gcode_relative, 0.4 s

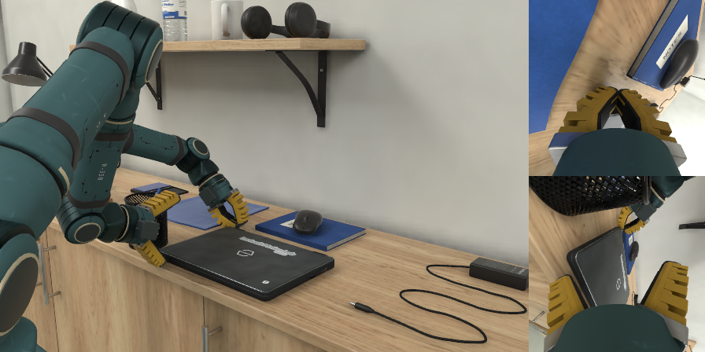R 539 154 71, 94 0 -34, 34 0 94, 87. L 766 184 24, 19 -61 -77, 33 -70 64, 0. Camera -69 -655 410, 72 65 -23, 67 -74 0

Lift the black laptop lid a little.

T1 G91 G1 X14.3 Y-0.3 Z0.0
T2 G91 G1 X-5.1 Y-2.0 Z-0.2
